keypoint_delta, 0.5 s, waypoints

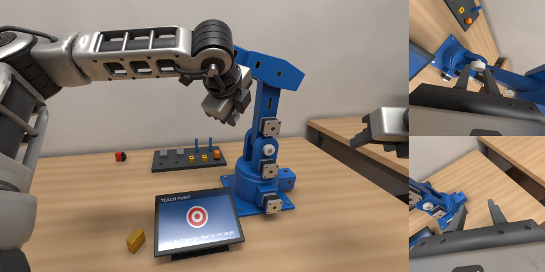R 340 170 325, 20 66 72, 97 -2 -25, 49. L 78 145 431, 32 70 63, 56 -68 47, 30. Base. Head 35 25. Camera 442, 0 42 91, 100 0 0

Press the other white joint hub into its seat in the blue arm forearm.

R500500500 L595430454501473516498457550 B500500500
